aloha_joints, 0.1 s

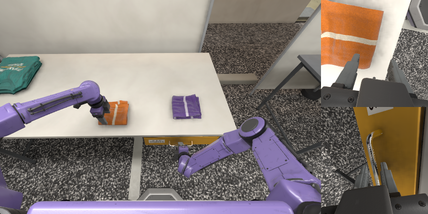R joints 66 19 39 95 -159 -80 70, 424 -123 687, 72 0 -69, 69 1 72, 25. L joints 83 56 76 94 -71 -83 -26, 516 294 882, 0 0 -100, -100 -1 0, 59. Torso joints 817. Base. Head 0 54. Camera 123 0 1523, 58 0 -81, 0 -100 0
[1.457, 0.979, 1.319, 1.640, -1.244, -1.454, -0.458, 0.62, 1.155, 0.330, 0.678, 1.657, -2.772, -1.393, 1.229, 0.27, 0.817, 0.000, 0.000, 0.000, -0.001, 0.950]

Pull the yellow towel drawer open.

[1.457, 0.979, 1.319, 1.640, -1.244, -1.454, -0.458, 0.62, 1.155, 0.330, 0.678, 1.657, -2.772, -1.393, 1.229, 0.00, 0.817, 0.000, 0.000, 0.000, -0.003, 0.950]
